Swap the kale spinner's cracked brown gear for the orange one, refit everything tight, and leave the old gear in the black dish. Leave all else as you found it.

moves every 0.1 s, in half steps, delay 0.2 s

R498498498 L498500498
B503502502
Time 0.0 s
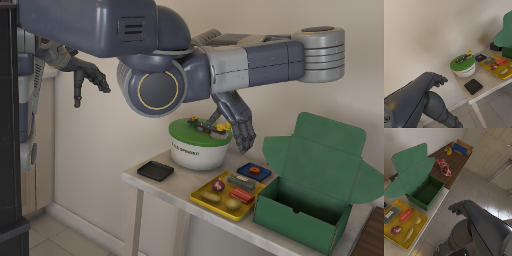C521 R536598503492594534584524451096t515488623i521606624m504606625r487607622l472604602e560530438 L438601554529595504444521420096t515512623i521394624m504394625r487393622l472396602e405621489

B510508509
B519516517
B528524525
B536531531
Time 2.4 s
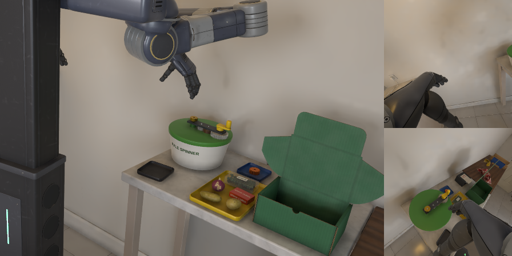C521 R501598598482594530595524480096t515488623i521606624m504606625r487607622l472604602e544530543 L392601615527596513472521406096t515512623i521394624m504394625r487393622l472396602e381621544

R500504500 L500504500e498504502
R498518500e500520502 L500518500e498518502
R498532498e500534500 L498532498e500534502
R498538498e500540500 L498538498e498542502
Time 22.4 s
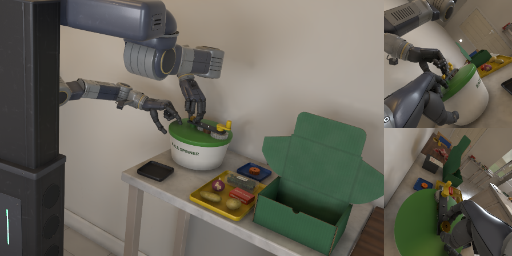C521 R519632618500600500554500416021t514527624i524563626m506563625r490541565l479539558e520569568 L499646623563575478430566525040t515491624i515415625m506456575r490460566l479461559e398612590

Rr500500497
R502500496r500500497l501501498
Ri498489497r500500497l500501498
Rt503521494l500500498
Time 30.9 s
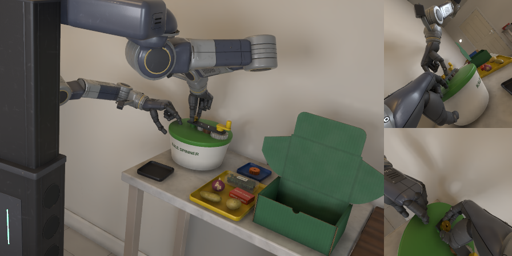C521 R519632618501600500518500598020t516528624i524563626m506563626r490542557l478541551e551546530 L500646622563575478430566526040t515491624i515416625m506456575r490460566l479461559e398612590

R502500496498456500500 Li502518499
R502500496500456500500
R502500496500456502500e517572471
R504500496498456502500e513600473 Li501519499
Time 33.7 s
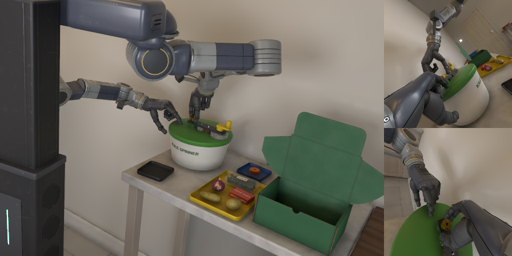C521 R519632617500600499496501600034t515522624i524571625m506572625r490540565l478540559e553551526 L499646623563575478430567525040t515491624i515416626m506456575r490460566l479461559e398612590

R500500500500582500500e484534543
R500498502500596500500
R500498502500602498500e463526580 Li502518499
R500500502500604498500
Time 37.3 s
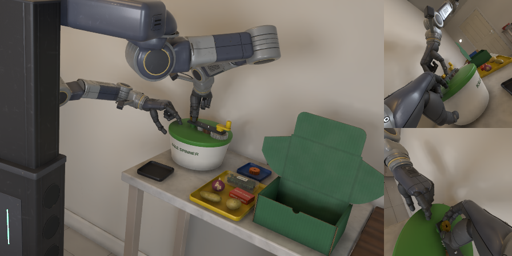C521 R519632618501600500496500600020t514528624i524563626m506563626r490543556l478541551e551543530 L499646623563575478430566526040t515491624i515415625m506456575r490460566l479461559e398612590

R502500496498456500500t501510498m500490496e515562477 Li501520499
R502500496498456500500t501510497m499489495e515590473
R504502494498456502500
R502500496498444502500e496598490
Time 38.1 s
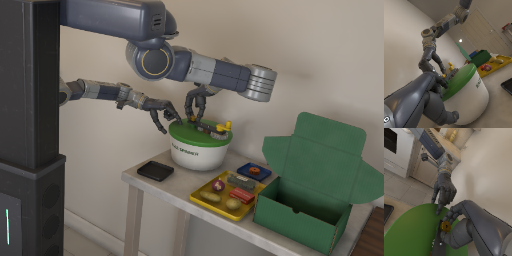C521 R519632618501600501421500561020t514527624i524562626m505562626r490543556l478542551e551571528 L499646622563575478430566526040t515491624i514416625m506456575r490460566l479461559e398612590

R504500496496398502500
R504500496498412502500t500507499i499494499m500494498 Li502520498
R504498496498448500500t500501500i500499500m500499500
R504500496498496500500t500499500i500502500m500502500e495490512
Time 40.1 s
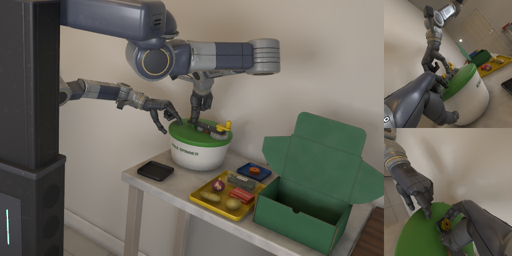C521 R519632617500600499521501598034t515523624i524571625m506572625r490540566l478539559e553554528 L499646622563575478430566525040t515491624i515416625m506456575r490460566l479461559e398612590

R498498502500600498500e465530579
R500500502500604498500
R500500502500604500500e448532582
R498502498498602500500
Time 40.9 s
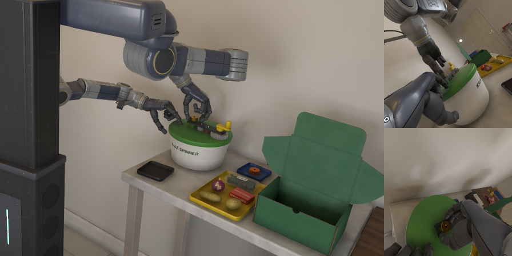C521 R520632617500600500599500485034t515522624i523571625m507572625r490540566l479539560e534567557 L499646623563575478430566525040t515491624i515416625m506456575r490460566l479461559e399612590

R500500500500602500500e442514544
R498500498498590500500t500499500i500495500m500495500e450494538
R500498500500554500500i500495500m500495500
R502498500502522500500i500495500m500495500e489490512 Li501519498
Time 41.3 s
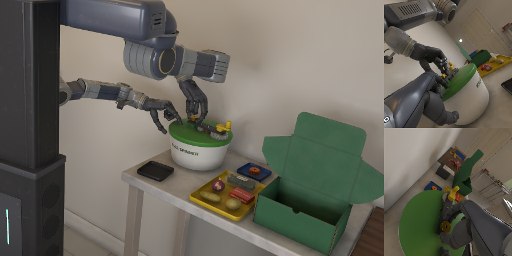C521 R519632617500600499562499422028t515524624i523567625m506567625r490540566l479539560e522569566 L499646623563575478430566525040t515491624i515415625m506456575r490460566l479461559e398612590

Ri500495500m500495500
R500500498i500495500m500494500
Rt500501500i500499499m500499499
Rt500507499i499497499m500498498r500500499l500500499 Li501518499
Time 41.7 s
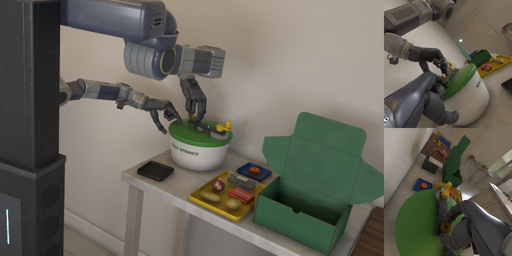C521 R519632617500600500554500416024t515522624i524561626m507561626r490540566l479539560e522568567 L500646622563575478430566525040t515491624i515416625m506456575r490460566l479461559e398612590

R498500502500488500500t501512498i499495498m499495497r500500497l500500497
R500500500500450500500t501514497i499493498m499493497
R500500500500418500500r500500497l501500497e537482478
R500498500500404500500t500513497i499491497m500492497r500500497
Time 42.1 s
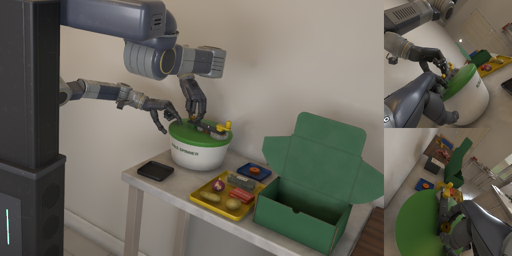C521 R519632617500600500567500426021t516525624i524561625m506561625r490540564l479539557e524568566 L499646622563575478430566526040t515491624i515415625m506456575r490460566l479461559e398612590

R500498498498402500500r500500497l500500498e548474464
R498500498498404500500m500493498r500500497l500500498
R498500500500404500500t498513497m500494498r500500497l500500498e552466450 Li502519499
R498498498500402500500
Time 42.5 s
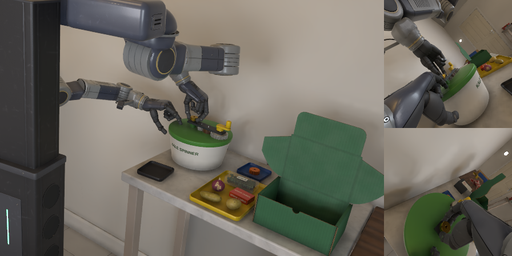C521 R520632617500600500600500490020t517525624i524561625m506560625r491540560l479540554e534562558 L499646622563575478430566526040t515491624i515415625m506456575r490460566l479461559e398612590

R498500498500402500500r499501498l500501498e551470436
R498500496500404502500
R498500496500404502500e543474426
R498500496500402500500t497511497m500493497r500501499l500501499
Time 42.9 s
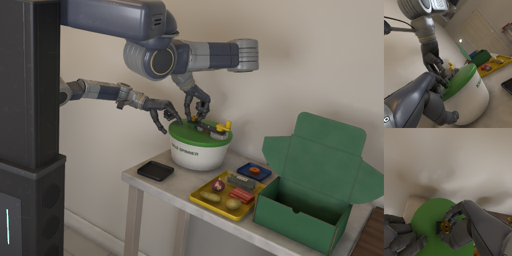C521 R519632618500600500580500560020t517526624i525562625m506560625r490541558l479540552e546555544 L499646623563575478430566526040t515491624i515415625m506456575r490460566l479461559e398612590

R498500494500406500500e527470435
R498500494498420502500
R498500494498432502500t497509498i497489497m499491496r500501499e503452478 Li501519498
R500502494500440502500
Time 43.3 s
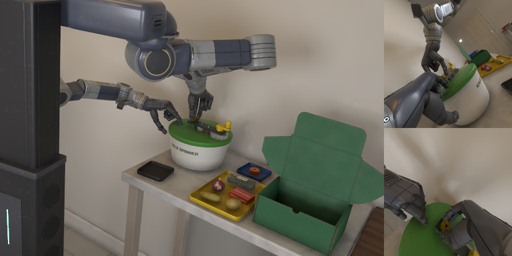C521 R519632617501600499523500597020t515527624i525563626m507562626r490541557l478541551e551548531 L499646623563575478430567526040t515491624i515415625m506456575r490460566l479461559e398613590

R502500496500448502500
R504500496498454500500
R504500496498456500500e515554477
R504500496500456502500e520592465
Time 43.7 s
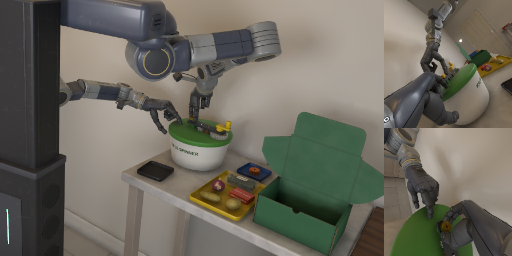C521 R519632617501600500482500598021t514527624i524563626m506563626r490542556l478541551e551543529 L499646622563575478430566526040t515491624i515415625m506456575r490460566l479461559e398613590

R504500496500446502500e509618472
R504500496498436500500t501510498m500489496r500501500e494624490
R504500496498428500500e479610517
R504502496496416500500
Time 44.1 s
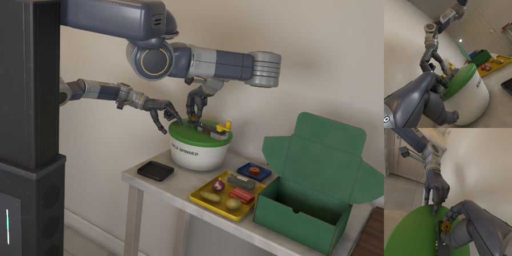C521 R519631617501600501444500583021t514527624i524562626m506562626r490542556l478541551e553566523 L500646622563575478430566526040t515491624i515416625m506456575r490460566l479461559e398613590

R504502496496416502500
R504500496498444502500
R504498496498476502500
R506494496 Li501520499
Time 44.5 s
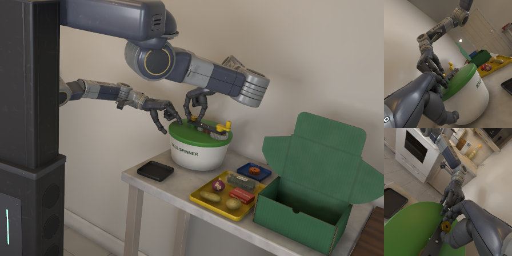C521 R518631617501600501409500541020t514526624i523562626m506562626r490543556l478541551e548575533 L499646622563575478430566526040t515491624i515415625m506456575r490460566l479461559e398612590

R506488496498500500500
R504482496
R504478496
Rt502512497i499491497m500492497
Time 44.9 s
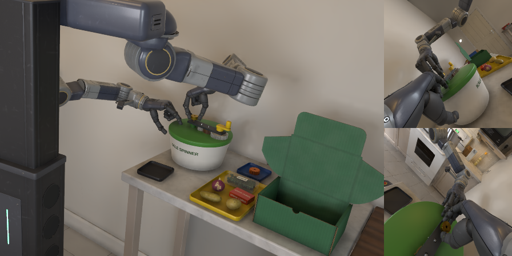C521 R519629617501600501407500537021t514526624i523561626m506561626r490543556l478541551e548574534 L499646622563575478430566526040t515491624i515415625m506456575r490460566l479461559e398612590

hold
R498498502
Li502519498
hold
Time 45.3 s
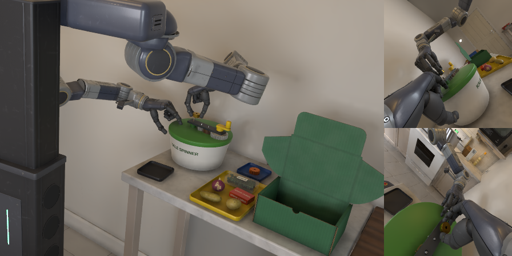C521 R519628617500600500408500538021t515524624i524559625m506560625r490543556l478541551e548573534 L500646622563575478430566526040t515491624i514416625m506456575r490460566l479461559e398612590

hold
R498500502
R496500504t501515496i499494497m500494497
Li502518499
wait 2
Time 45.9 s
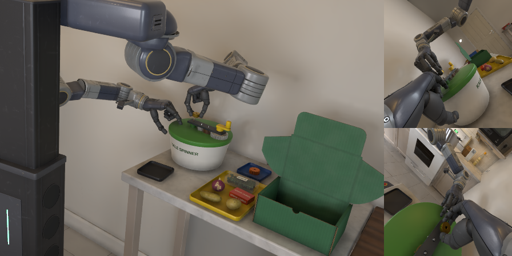C521 R519627617500600500408500538020t515525624i524560625m507560625r490543556l478541551e548573535 L500646622563575478430566526039t515491624i515416625m506456575r490460566l479461559e398612590

R498498498500502500500 L496516498
R498498496500514500500e507496488 L496498498
R498498492500530500500 L496476498
R497498486500546500500e518496453 L494460498500498506500i501515498
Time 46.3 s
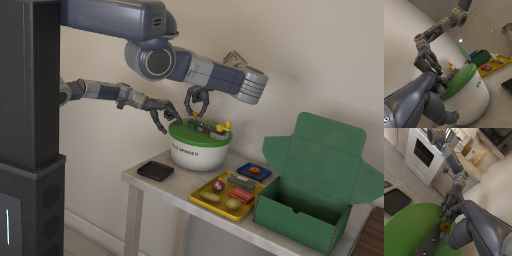C521 R519627617500600500408500540020t515525624i524560625m507560625r490543556l478541551e549573533 L500645622562575478429566525039t515491624i515417626m506456575r490460566l479461559e398612590

R493498482500558500500e520490443 L494450498496496506500t500496500i500506499
R493494480502564498500e521478441 L494458500489490512500t500495500i499494501
R493494480500566500500 L496472500483482517500i498488501
R493496482500566500500 L498480502481480521500i499490501
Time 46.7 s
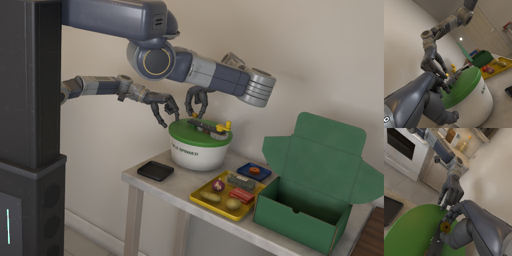C521 R519627615500600500429501571020t515525624i524560625m507560625r490543556l478541551e553570521 L499637623559577478426563522029t515489624i516433624m506456574r490460566l479461559e395613590

R493498484500566500500 L498484502479480521500
R493498482500564500500e505478486 L498484504479478521500i500498500e485492513
R493498482500564500500e500510490 L496484502481478521500
R493498484500564500500 L496482502481478521500
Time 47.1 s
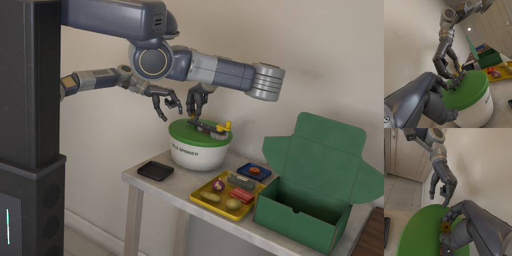C521 R518627611501600500471501596020t515525624i524560625m507560625r490543556l478541551e555563514 L499633623550583474415552501032t515486624i515421626m506456574r490460566l479461559e391612591

R497498484500566500500 L496482502479478521500
R497500486502568500500 L496482504479478521500
R497502486502566500500 L498482504479478521500
R495508480500558500500e489524534 L498484502479478521500
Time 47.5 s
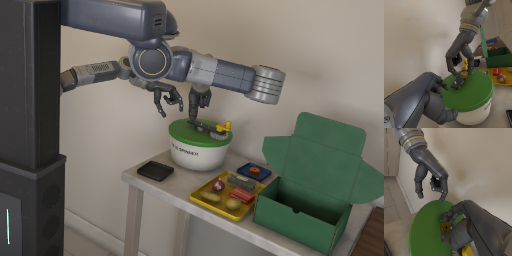C521 R517627607500600499520501598020t515525624i524560625m507560625r490543556l478541551e554569515 L498630624541586469409536480032t515486624i515421625m506456574r490460566l479461559e390610595

R495516472500548500500t502514496i498493498 L496484502479480521500
R495532466500528498500 L496482502479480521500
R496548464 L498484500479478521500
R499542472498502500500 L498486500483482517500
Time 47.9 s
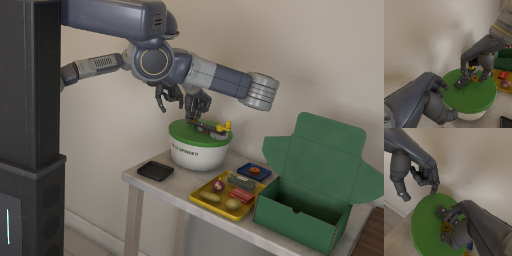C521 R516630602500600501556500583020t515525624i524561625m507560625r490543556l478541551e552575519 L497626625532586461409516461032t515486624i515421625m506456574r490460566l479461559e391605599

R501528486 L498488502489488514500
R498514496 L498494502494494508500
hold
L496500498
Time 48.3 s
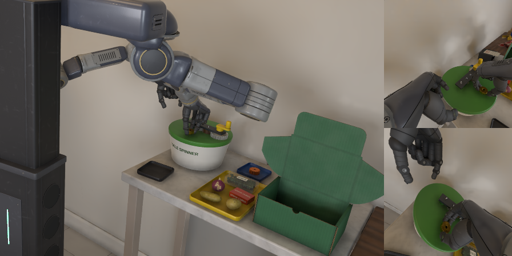C521 R516638598500600500558500582020t516525624i524561625m507560625r490543556l478541551e551579515 L497624625527585455414500449032t515486624i515421625m506456574r490460566l479461559e393602601

hold
hold
hold
hold
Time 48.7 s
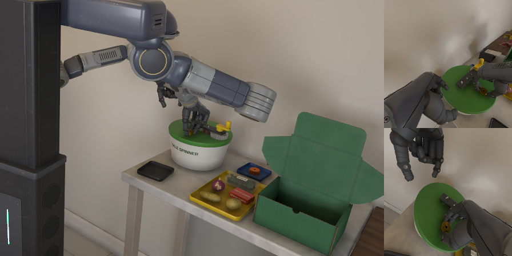C521 R516638598500600500558500582020t516525624i524561625m507560625r490543556l478541551e551579515 L497624625526585455414500449032t515486624i515421625m506456574r490460566l479461559e393602601

R500498498
Re502494502
hold
Rt499514497m499494498
hold
Rt500508499i499496499m500497499
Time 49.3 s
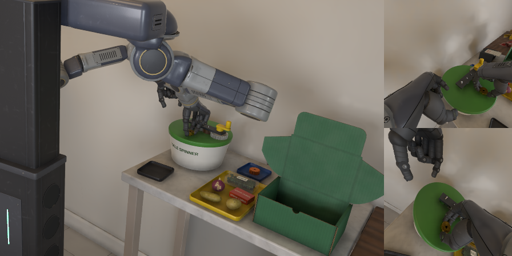C521 R517638598500600499558500582020t516525624i524561625m507560625r490543556l478541551e552578515 L497624625526585455414500449032t515486624i515421625m506456574r490460566l479461559e393602601

R498498498t501501500i500499500m501499500
R498496498t501499500i500501500m501501500
Rt501498500i500503500m500502500
R498486498t500497499i500504499m500504499
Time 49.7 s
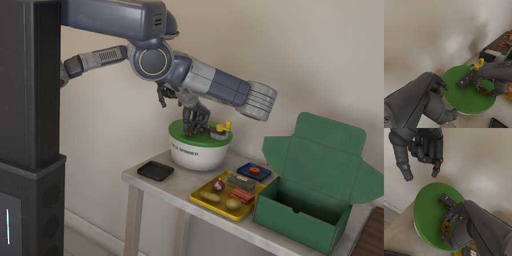C521 R517638598500600499558500582022t516524624i524562625m507561626r490543556l478541551e552578515 L497624625526585455414500449032t515486624i515421625m506456574r490460566l479461559e393602601

R496466498t500493500i500510500m500510500r500499502l500499501
R506454504t499491500i500513500m500514500l500499503
R527452513t499495500r500498506l500499503e510466498
R549460522t500499500i500505500r500499504l501499505
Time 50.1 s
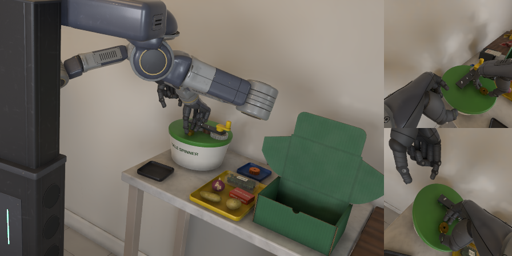C521 R517633598500600500558500582036t516519624i524570625m507569626r490542557l478541552e553576516 L497624625526585455414500449032t515486624i515421625m506456574r490460566l479461559e393602601

R563476529t500501500
R563490529r500500502l500500503
R553496524l500500502
R535498516r500500502l500500502
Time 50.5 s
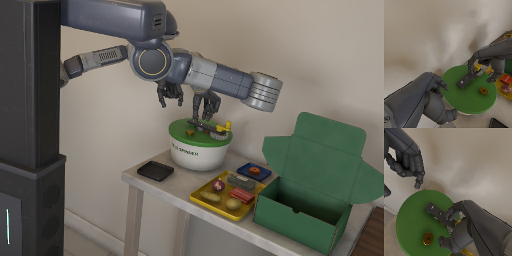C521 R528626603500600499558500582046t515516624i524577625m507577626r490541562l479540557e554571514 L497624625526585455414500449032t515486624i515421625m506456574r490460566l479461559e393602601

Rr500500502e502492500
Rr500500502
hold
hold
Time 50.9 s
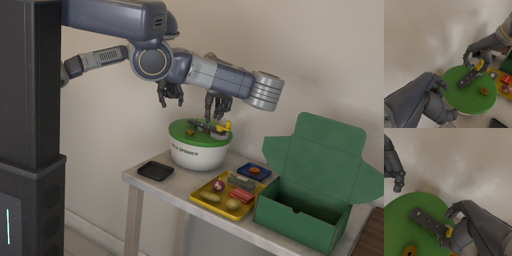C521 R535626606500600499558500582046t515516624i524577625m507577626r490541565l478540559e554569513 L497624625526585455414500449032t515486624i515421625m506456574r490460566l479461559e393602601

hold
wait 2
R496498500
hold
hold
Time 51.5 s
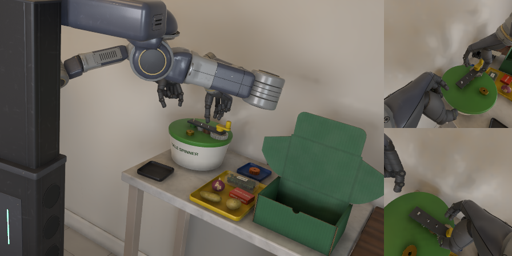C521 R535626606500600500558500582046t515516624i524577625m507577626r490541565l478540559e554569513 L497624625526585455414500449032t515486624i515421625m506456574r490460566l479461559e393602601

hold
R498512498
R496526498
R496532498
R498532498t500504500i500496500m499495500
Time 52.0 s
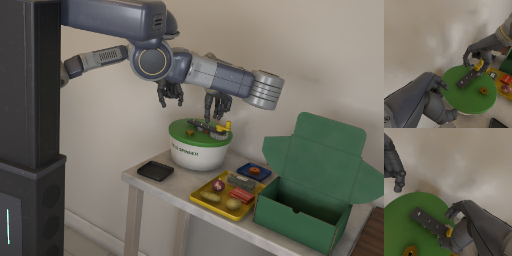C521 R534628606500600500558500582046t515516624i524577625m507577626r490541565l478540559e554571513 L497624625526585455414500449032t515486624i515421625m506456574r490460566l479461559e393602601

R498528498t500505500i500495500
R496524498i500495500m500495500
R498512498t500504500i500496500m500495500
Rt500503500i500496500m500495500
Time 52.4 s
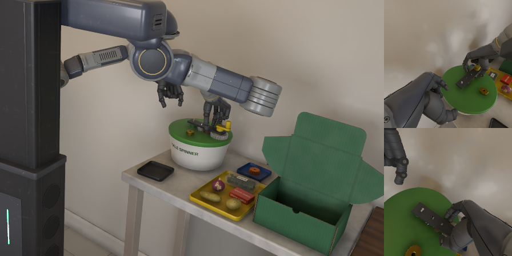C521 R534635606500600499558500582038t515520624i524573625m506573626r490541565l478540559e553575513 L497624625526585455414500449032t515486624i515421625m506456574r490460566l479461559e393602601

Rt500503500i500496500m500494500
Rt500504500i500501500m500500499
Rm500501499
Rt500499500i500499500m500498499
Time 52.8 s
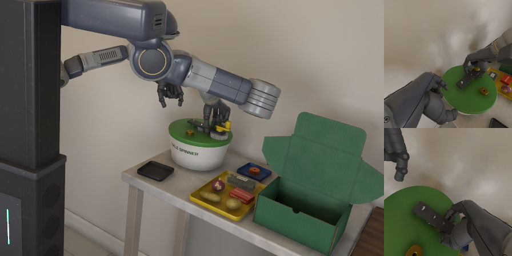C521 R535636606500600500558500582031t515523624i524570625m506569626r490541565l478540559e553576513 L497624625526585455414500449032t515486624i515421625m506456574r490460566l479461559e393602601

Rt500504499i499494499m500493499
Rt501512497i499492498m500491497r500500497l500500498
R496496500t501516496i499490498m499489497l501500497
R496488498i499492498r500500497e502490506
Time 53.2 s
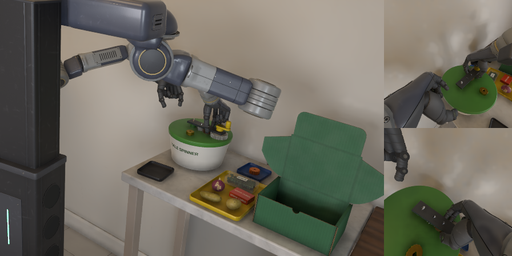C521 R535636606500600500558500582029t515525624i524569625m506568626r490541565l478540559e553576513 L497624625526585455414500449032t515486624i515421625m506456574r490460566l479461559e393602601

R496476498r500500497l501501498e504482506
R496460498l500500498e506478502
R494450496r500500497l500500498e506476500
R492456490504492500500l500500498e505480488
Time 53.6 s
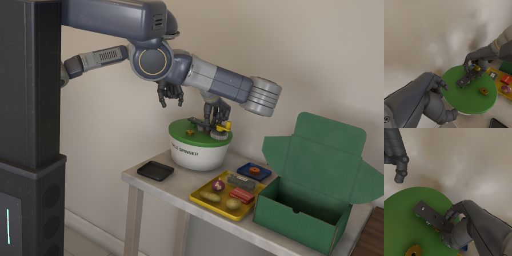C521 R534633606500600499558500582027t515526624i523568625m506568626r490541561l479540556e554572513 L497624625526585455414500449032t515486624i515421625m506456574r490460566l479461559e393602601

R491466484506482500500r499501497l500501498 L500498498
R489476478508474500500 L516500491
R489484476510468500500l500501498 L535502483
R487488471512466503500r500501498 L553504476
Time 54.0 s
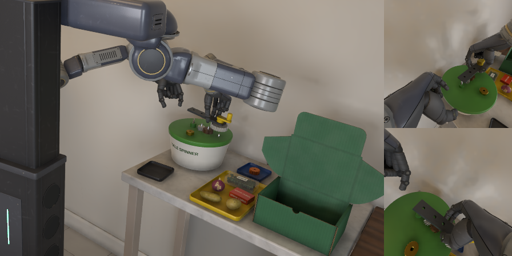C521 R533624604500600503550498587027t515525624i523568625m506567626r490541558l479541553e555569506 L498624625527585455414500449032t515486624i515421625m506456574r490460566l479461559e394602601

R485490471512464503500e497490436 L565502471
R485490471512464503500e494484444 L569502469
R485490471512466503500e494476448 L569504469
R485490471512466503500 L569504471
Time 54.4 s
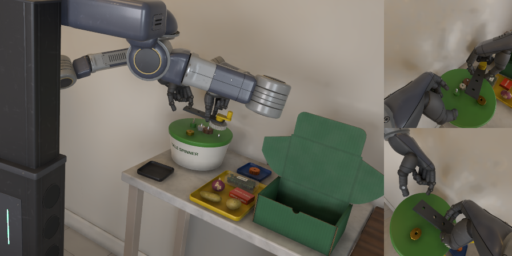C521 R530622598497599511526490596027t515525624i523568625m506567626r490542556l478541551e554567492 L511625619526585455414500449032t515486624i515421625m506456574r490460566l479461559e405598601

R485490471510464500500 L565504471
R485490471512464501500 L553502474
R485490473512466503500 L539502482
R485490473510466502500 L518500491
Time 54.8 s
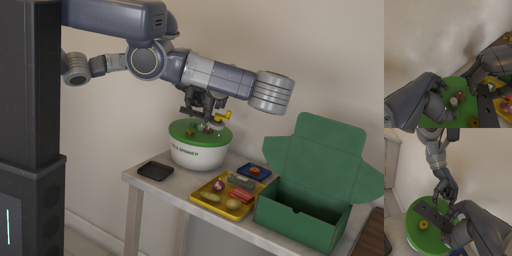C521 R528620592492598518500482598027t515525624i523568625m506567626r490542556l478541551e552560482 L526626613526585455414499450032t515486624i515421625m506456574r490460566l479461559e417594598

R485490473510466500500 L502498496
R483490473512464501500
R483488471512464503500t500516496i500494499m500491496r500501500
R485488471512464503500
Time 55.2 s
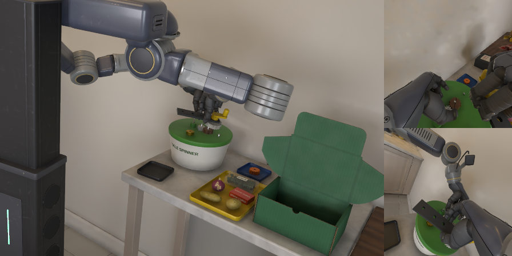C521 R525618587485596523476474593027t515525624i523568625m506567626r490542556l478541551e548569474 L530627611526585455414500449032t515486624i515421625m506456574r490460566l479461559e419593597

R487490473512464501500
R485492473512464501500
R485490473512464501500e492524504
R485490473512466501500e496516506
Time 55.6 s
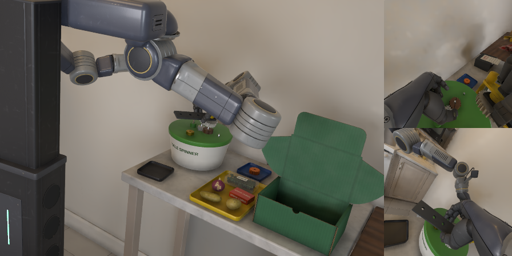C521 R522616581477593527452465581027t515525624i524568625m506567625r490543556l478541551e543581471 L530627611526585455414500449032t515486624i515421625m506456574r490460566l479461559e419593597

R487490475510468500500e500514510
R489492480508472502500e501512512
R491494486506480502500
R494498492502490500500
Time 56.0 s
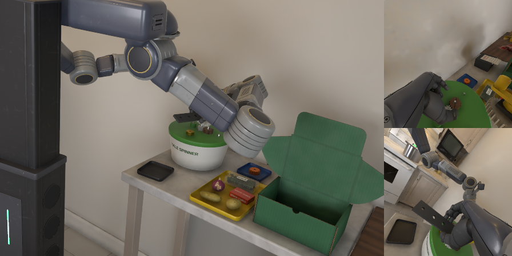C521 R519614576469591528434458563027t515525624i524568625m506567625r490543556l478541551e542584472 L530627611526585455414500449032t515486624i515421625m506456574r490460566l479461559e419593597

R496498496
hold
hold
hold
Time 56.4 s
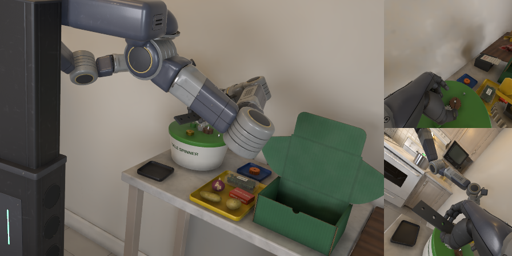C521 R518614574467590527431457558027t515525624i524568625m506567625r490543556l478541551e542584473 L530627611526585455414500449032t515486624i515421625m506456574r490460566l479461559e419593597

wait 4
L500512492
L503528486e504504494
L505538484
L503536486t500495500i500504500
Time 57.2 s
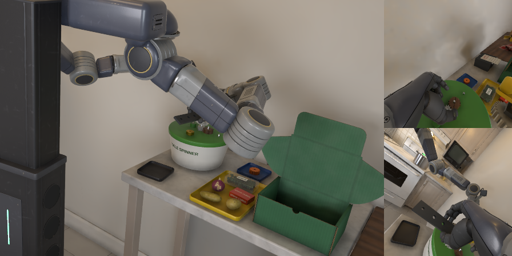C521 R518614574467590527431457558027t515525624i524568625m506567625r490543556l478541551e542584473 L531630610526585455414500449032t515486624i515421625m506456574r490460566l479461559e420593597

L501532488i500505500
L500524492t500495500i500505500
L498514496t500496500i500505500
Lt500496500i500505500
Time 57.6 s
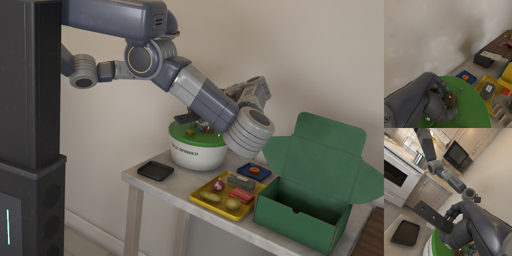C521 R518614574467590527431457558027t515525624i524568625m506567625r490543556l478541551e542584473 L532637608526585455414500449026t515481624i515425625m506456574r490460566l479461559e421596594

Lt500496500i500505500
Lt500496500i500505500
Lt500496500i500501500
Lt500496500
